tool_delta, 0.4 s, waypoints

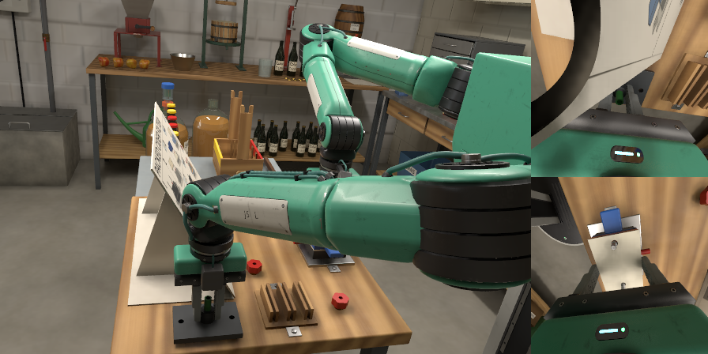R 184 454 849, 0 100 0, -98 0 -22, 79. L -48 497 568, 1 100 0, 97 -1 23, 23. Camera 529, 4 39 92, 99 -10 0

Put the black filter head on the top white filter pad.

R500500498500499500523 L505532432501500481477
